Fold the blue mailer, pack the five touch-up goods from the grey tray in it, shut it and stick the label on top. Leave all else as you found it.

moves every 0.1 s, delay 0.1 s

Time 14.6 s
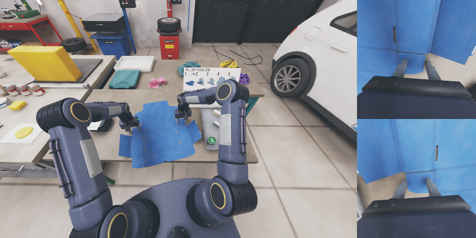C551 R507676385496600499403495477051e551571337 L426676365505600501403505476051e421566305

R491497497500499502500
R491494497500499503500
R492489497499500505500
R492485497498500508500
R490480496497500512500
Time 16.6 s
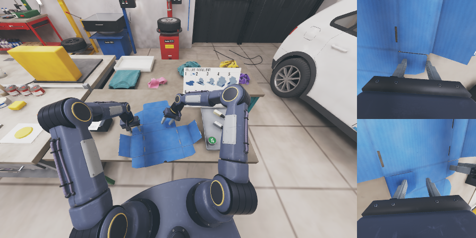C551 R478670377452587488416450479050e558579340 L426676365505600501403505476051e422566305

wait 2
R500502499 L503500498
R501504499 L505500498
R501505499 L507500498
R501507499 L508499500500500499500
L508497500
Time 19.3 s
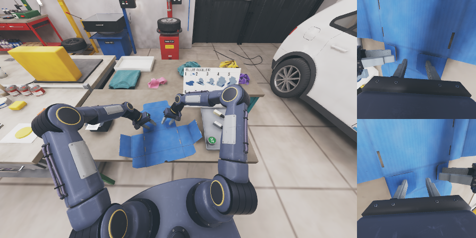C551 R479671378452587488416451479049e557579340 L456671372548587512416550479050e412571305

R497465497502500495500 L503465499499500505500
R499459498502499493500 L502459498499500507500
R504462495502499493500 L499462494498500508500
R521475477502500492500 L492475470498500509500
R540489455502500490500 L486489442498500510500
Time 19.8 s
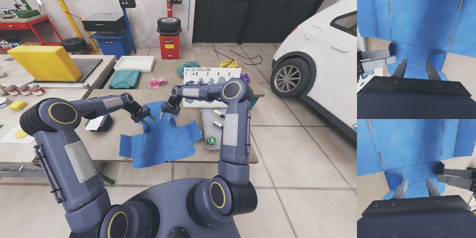C551 R478655377459591490412458478050e554568334 L456655371540591511412542478051e418561299

R552497443503500489500 L480497425497500511500
R555500443503500488500e522465459 L478500423497500512500
R556503446503500487500e519470460 L476504426496500512500
R558504446503500486500 L475505425496500513500
R557504447503500486500 L474504426496500514500
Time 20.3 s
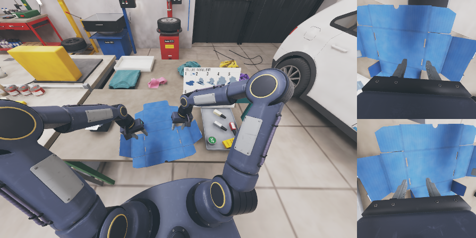C551 R503653352478597495406477476050e564549315 L447653338522597506406523476051e420543277

R554504449502500487500 L475503429496500513500
R536502467501500491500 L484502454497500509500
R514501487 L494501483
hold
hold
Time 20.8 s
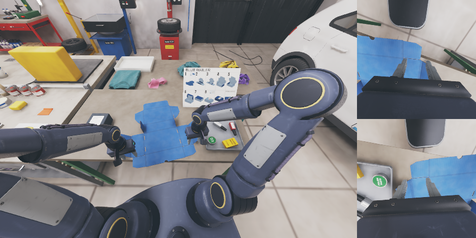C551 R523655334494600499403494476050e568540299 L438655312505600502403506475051e421536262

R501519500 L500519500501501495500
R502539499501500500500 L500537500502501492500
R501550499 L500548501501501493500
R499543499 L501543501
R498530498 L503531499
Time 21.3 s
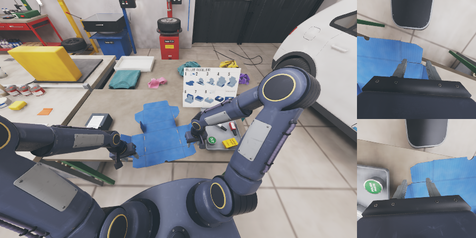C551 R524668333495600499403494476050e564545309 L438667312513599503404513476051e419541272

R497517498 L504518499
R493506497 L506507500
R488502496 L508502500
R488500496
R490500497 L502499500
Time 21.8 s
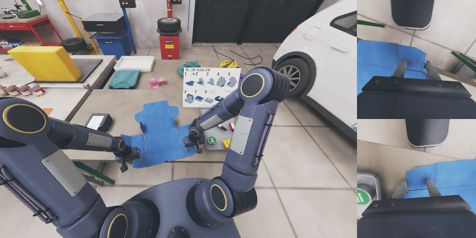C551 R521676333495600499403495476051e557549317 L440676312513599503404514477051e420546283

R492497498
R494494498500500502500 L503499501501500499500
R494490498499500505500
R494486498498499508500
R492480498497499513507 L505499500
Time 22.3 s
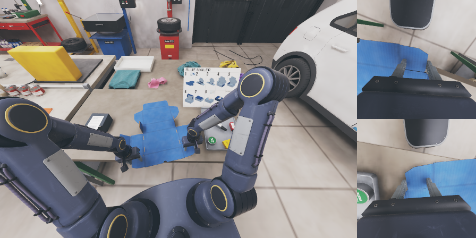C551 R520675332495600499403494476053e558548316 L439676312512599503404513476054e421546283

R488476497496500516500
R482472495496500520500 L505499500501500499506
R475471493495500523500
R467475492495499524500
R461482490495499522500
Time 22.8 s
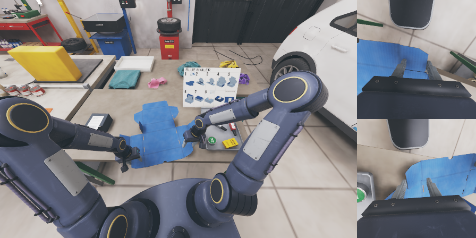C551 R515662331470595493407470477053e575547307 L439676312511599503404512476054e421546283

R456498489497500515500 L505500502
R456514489498500509500
R464529491
R474534493
R486527495 L501498499500500499500
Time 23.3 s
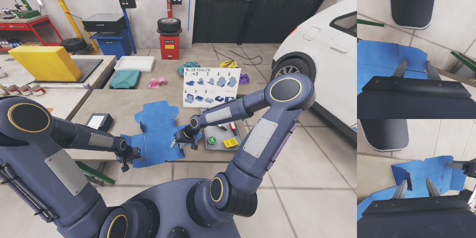C551 R496661327453587488415451479050e574553315 L440677313513599503404513476050e421546283

R494523496 L501498498
R498516498 L503498499
R500510499 L505498501
L504496501
L504493500500500499500
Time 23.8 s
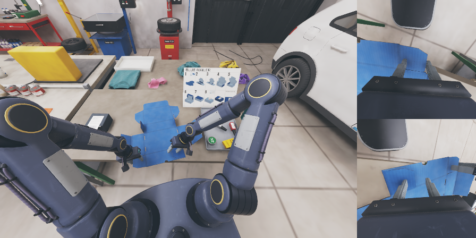C551 R492671326452587488416450479048e568558324 L441676313513599503404513476052e421546283

L505489500501500496500
L505486501502501494500
L508480501503501490500
L512475502503500488500
L518472504504500485500
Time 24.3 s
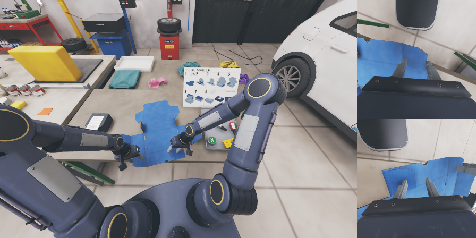C551 R493671326452587488416451479048e568558324 L442671313518598504404518477052e416544276

L525472506504500482500
L531476507504500482500
L536482508504500484500
L539495509503500490500
L539508509
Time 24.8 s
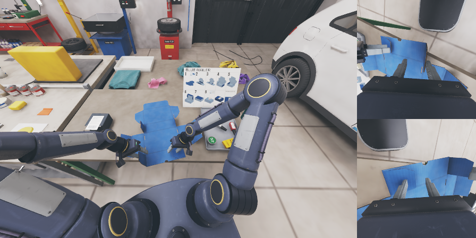C551 R492671326452587488416451479048e568558324 L455658316545589511414546479050e407544267

L533519507
L524526505
L513528502
L506524500
L502517499
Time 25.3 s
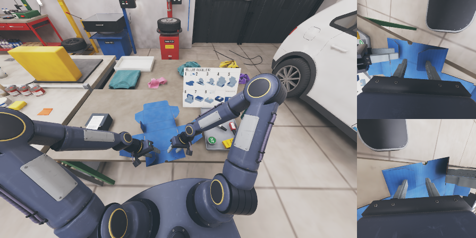C551 R492671326452587488416451479047e568558324 L469667320548587512416550479050e408552283

R500504499 L500509499
R500499499500500500500 L502501499
L501501499
hold
hold
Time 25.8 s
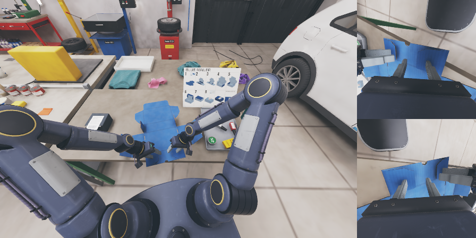C551 R492670325452587488415451479049e568557323 L469670320548587512416550479050e408554285

hold
R501497499500500501483 L502495500500500500540
R501490499 L504489501500500500540
R500479499501500498500 L504478501500500502540
R498469499501500495500 L504469500499501505540
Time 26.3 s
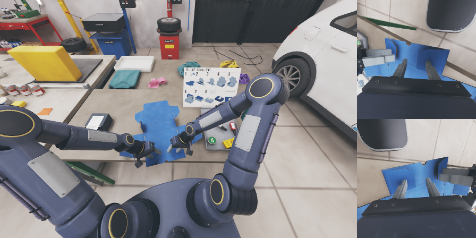C551 R493669325452587488416450479050e569557322 L470668320548587512416550479050e409552284

R499462499502500493500 L501460498500508509540
R502461499503500493500 L499459498502517512540
R511471498507501491500 L493466501506531515500
R520484497511502488500 L487477506509543517500
R528497496515502484500 L477487515513549520500
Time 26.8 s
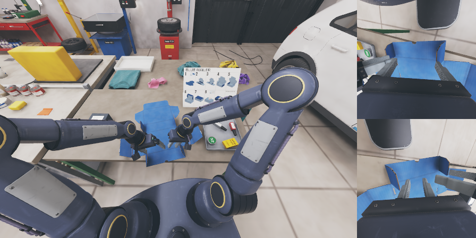C551 R494653325462592493410462477032e566543306 L469651320535594505406535501107e420540270

R531504496518502483500 L470493522515549522500
R532507496518503483500 L466496525517547523500
R531505496517503484500 L466495527518546524500
R520503497512502490500 L466495528519546524500
R508501499 L469495527517543522500
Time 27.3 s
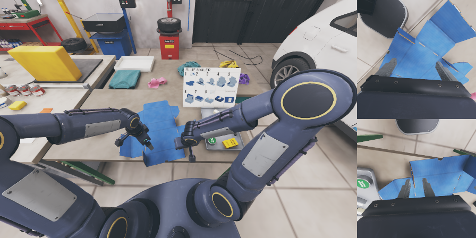C551 R509654324489597522403495475032e559535291 L455646331503599515437491577107e423539270

L481496517511528514500
R500500500500500499500 L492498507505512506500
hold
R500499498
hold
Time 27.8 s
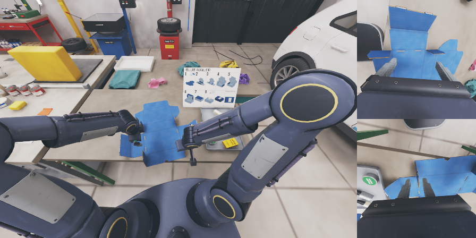C551 R511654324493596527403500476032e558534290 L446645339492595532478467592107e422538268

L500500498500500500500
hold
R500499498
hold
hold
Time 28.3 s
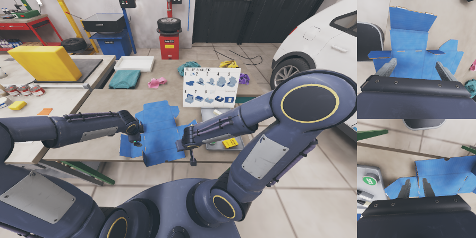C551 R511654323493596527403500476032e558534290 L446645338492595532478467592107e422538268

R501500499
hold
R500509502
R497526507e473507529
R497537510 L500499499
R497535509
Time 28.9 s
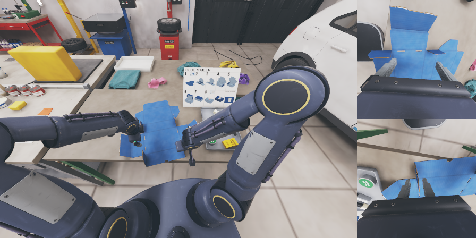C551 R510660325493596527403500476032e553536295 L446645338492595532477467592107e422538268

R498524505500500500468 L500499498
R500511501
R501502500
hold
hold
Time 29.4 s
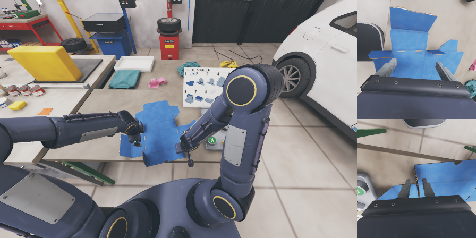C551 R510669328493596526403500476029e541540304 L446645338492595532477467592107e422538268

hold
hold
hold
R501498500498500499500
R500497502493500498500
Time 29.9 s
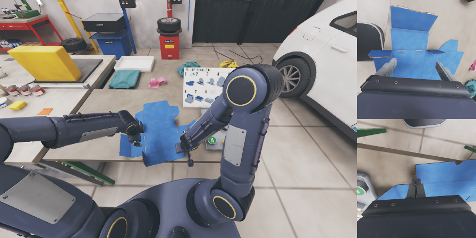C551 R510669328493596526403500476002e541540304 L446645338492595532477467592107e422538268

R500496503489500497500
R499496505483500496500
R499495506477500494500
R497494509470501493500
R496494511463501492500
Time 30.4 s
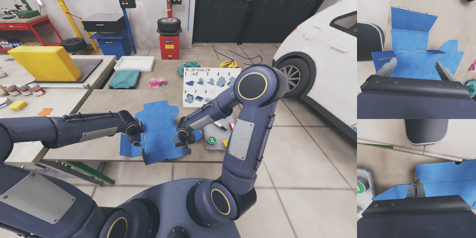C551 R509667330500600504403501476002e551544312 L446645338492595532477467592107e422538268

R496495513458500491500
R496498515457500490500
R496501515458500490500 L500504499
R496504513462500490500 L500513498
R498505510471499493500 L500519499
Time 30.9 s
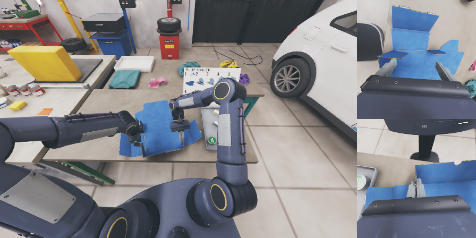C551 R507664337514578440403499476002e547569335 L446645338492595532477467592107e422538268

R500505504484499496500 L500520500
R501504499496500498530 L501514500
Re502504501 L501507498
L500504499501499500500
hold
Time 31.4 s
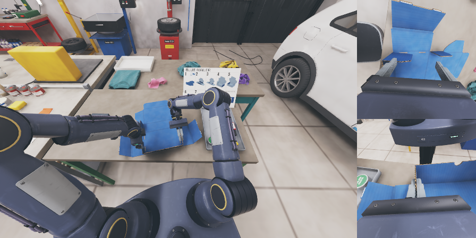C551 R506665341519559421403499476007e541584343 L446652338493595531478468592105e424540273

hold
hold
R498500509503500501500 L498505502
R493502528509500502500 L497507506
R489503544514500503500 L496509509
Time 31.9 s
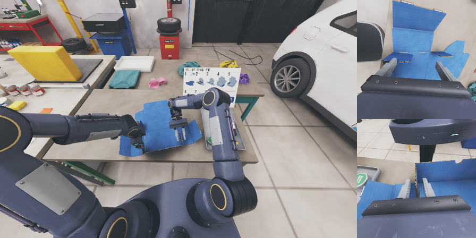C551 R506665343519561423403499476032e541584343 L446652339493595530477469592105e423540274

R487504551516500504500 L496510510
R488504551516500504500 L496510509
R488504551516500503500 L496511507
R487503552516500503500 L496510505
R486503552516500504500 L497509501
